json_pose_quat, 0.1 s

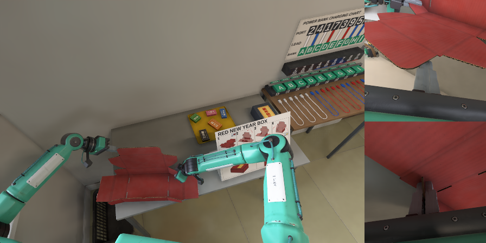R 570 -10 820, 23 43 -87, -85 53 3, 2. L 629 250 1058, 14 -67 -73, 15 74 -65, 0. Base. Camera 101 -42 1872, 63 -3 -78, -12 -99 -5
{"right": {"position": [0.570, -0.010, 0.820], "rotation": [0.213, -0.468, 0.847, 0.136], "gripper": 0.002}, "left": {"position": [0.629, 0.250, 1.058], "rotation": [0.095, 0.046, 0.929, -0.355], "gripper": 0.000}, "base": [0.000, 0.000, 0.000]}

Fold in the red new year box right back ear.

{"right": {"position": [0.561, -0.002, 0.822], "rotation": [0.230, -0.362, 0.897, 0.106], "gripper": 0.000}}
